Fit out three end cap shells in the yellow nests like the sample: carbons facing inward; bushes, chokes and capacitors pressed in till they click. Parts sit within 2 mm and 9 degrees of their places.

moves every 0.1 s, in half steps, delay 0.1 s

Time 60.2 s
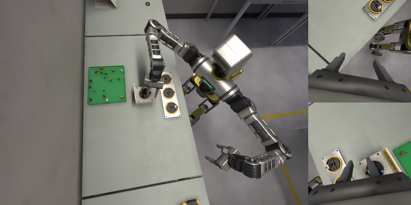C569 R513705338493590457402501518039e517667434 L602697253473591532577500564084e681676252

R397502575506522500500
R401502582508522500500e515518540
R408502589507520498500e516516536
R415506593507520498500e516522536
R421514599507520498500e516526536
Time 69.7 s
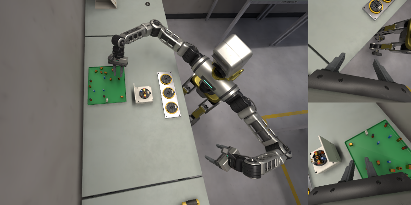C569 R456710370485584448404501529031e519677442 L602697253473591532577500564084e681675252

R368504474492574506500
R370510472493572508500e469480411
R379530471495566509500e471492399
R393548473498560508500e476512390
R424566481498544506500e482526411
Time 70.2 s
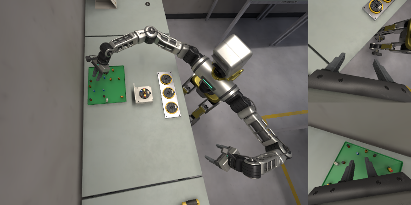C569 R422714363451580464442501581031e510675417 L602697253473591532577500564084e681676252

R454568488498526506500
R476554495499512504500
R493536496501504503500
R499516497
hold
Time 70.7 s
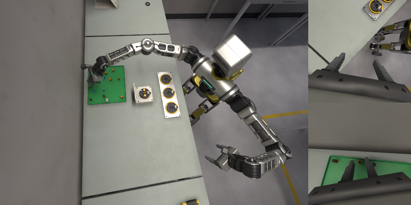C569 R413728361443578473457500590031e509680409 L602697253473591532577500564084e681676252

hold
hold
R497512497
R495520494
R493522496
R493518496
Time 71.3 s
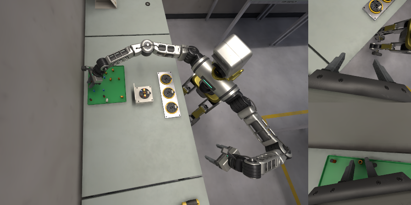C569 R413731361443578473457500590031e508683406 L602697253473591532577500564084e681676252

R495512496
hold
hold
R500500500500500500469
hold
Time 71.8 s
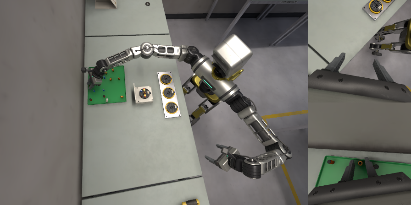C569 R412733360443578473457500590031e508684405 L602697253473591532577500564084e681676252

hold
hold
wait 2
R500484500
R503464497
R516440482
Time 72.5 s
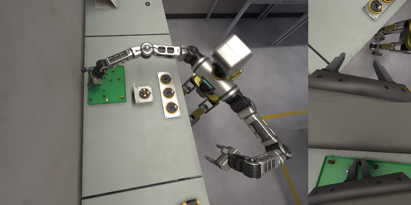C569 R412730360443578473457500590012e509682405 L602697253473591532577500564084e681676252

R536426465
R563434444
R585454428500502500500
R600474422e514448515
R609486427e513458510
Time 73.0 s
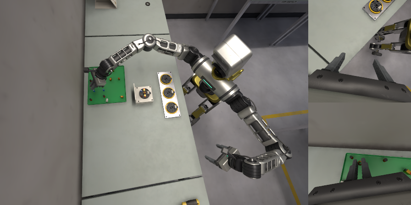C569 R427715346442577474458499591012e511668411 L602697253473591532577500564084e681676252

R613496434e508478509
R615500439
R620500445499502497500
R622500450
R624502457
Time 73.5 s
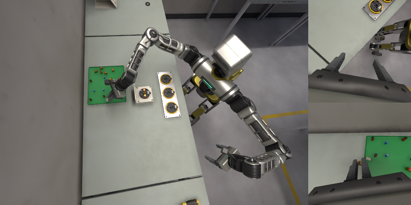C569 R459713329442577474459500591012e514661411 L602697253473591532577500564084e681676252

R627502462
R627500468e514468469
R629502475e516466461
R632502480501502498500e517468457
R630502486e521470452
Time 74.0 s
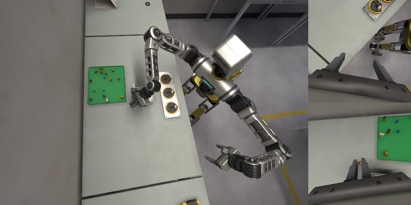C569 R495714320442577474459500591012e517653402 L602697253473591532577500564084e681675252

R630500492
R632500499
R632500506501502498500
R630502513e545468436
R625506522e551468438
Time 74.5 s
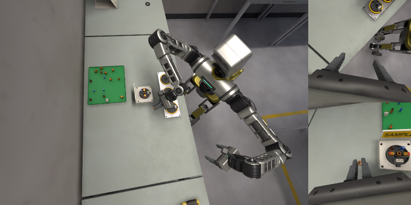C569 R531713319442577474460501592012e526644387 L602697253473591532577500564084e681676252

R616510530501502498500
R591528530
R562542523
R532540512
R513530504
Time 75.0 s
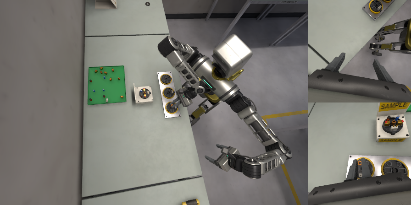C569 R555720326442577475461500592012e535642373 L602697253473591532577500564084e681676252

R504518501
hold
hold
hold
R499506502
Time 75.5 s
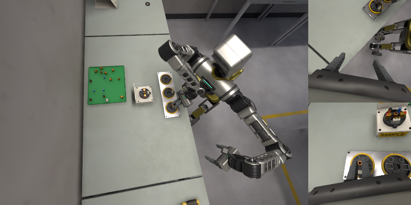C569 R556723326442578475461501592012e535643372 L602697253473591532577500564084e681676252

R501512503
R502520501
R500522500
R500520500
R500516500
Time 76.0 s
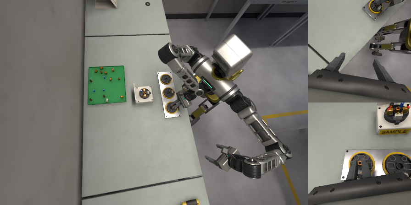C569 R556728326442578475461500592012e535645369 L602697253473591532577500564084e681676252

R500510500
R500506500
hold
hold
R500502500502500501510
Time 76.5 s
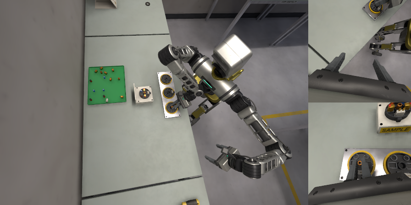C569 R556730326442578475461501592012e535646368 L602697253473591532577500564084e681676252

R500502500502500501508
R500498500501500498500e503494505
R500488500506500487500
R498480499510500476500
R496486499511500472500
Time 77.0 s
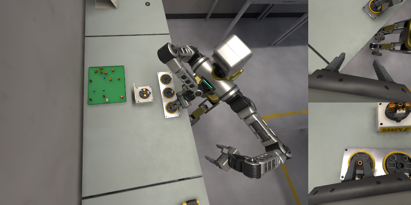C569 R556727326450584479461500592020e532646373 L602697253473591532577500564084e681676252

R494496498510500474500
R497500497507500483500
hold
hold
R500500500500500500480
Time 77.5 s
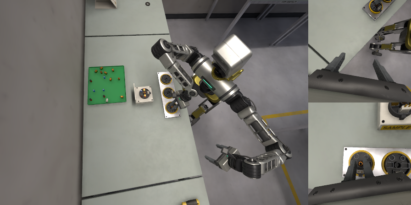C569 R555727326461591483461500592020e527649378 L602697253473591532577500564084e681676252

hold
hold
hold
R499502502
R499508502
R500514500
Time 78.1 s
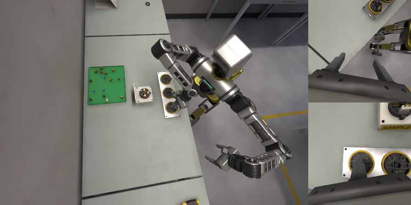C569 R555728326461591483461500592000e526649378 L602697253473591532577500564084e681676252

R501516498
R500516500
R500520500
R500524500
R500524500
